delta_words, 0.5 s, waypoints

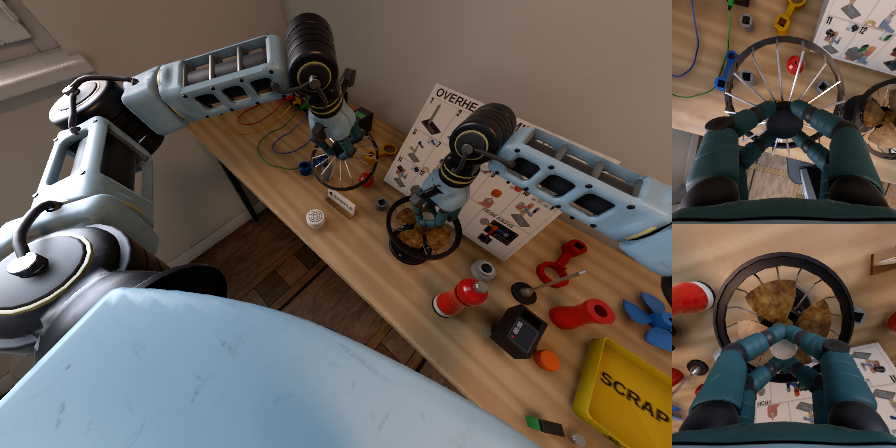R 212 433 281, 0 100 0, -50 0 87, 0, tips 20 -4 129, 19 6 130, -19 3 130, -19 -4 130. L 9 344 415, 19 93 32, 86 0 -51, 13, tips 20 14 129, 19 -15 130, -19 -16 130, -19 16 130. Base. Head 25 59. Camera 1381, 0 85 52, 100 0 0

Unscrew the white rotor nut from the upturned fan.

R up 1 cw 33 open 16t499487501i500512501m500514501r500487501 L up 1 near 1 close 13t498479489i500534479m500535478r500465479 B500500500
